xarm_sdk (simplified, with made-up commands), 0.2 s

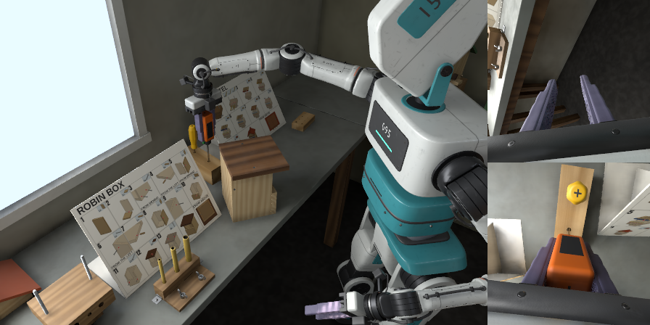R 600 -428 192, 0 0 -100, -79 -62 0, 42. L 345 204 -10, 68 -38 -62, -69 -8 -72, 40. Base. Camera 608 787 985, -9 -79 -61, -99 13 -1
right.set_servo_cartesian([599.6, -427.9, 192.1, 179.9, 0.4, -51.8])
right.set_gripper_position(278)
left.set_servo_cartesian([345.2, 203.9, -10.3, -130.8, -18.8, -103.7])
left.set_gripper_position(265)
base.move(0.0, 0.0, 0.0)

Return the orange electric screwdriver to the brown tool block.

right.set_servo_cartesian([599.6, -427.9, 188.1, 179.9, 0.4, -51.8])
right.set_gripper_position(212)
left.set_servo_cartesian([345.1, 204.0, -10.2, -130.8, -18.8, -103.7])
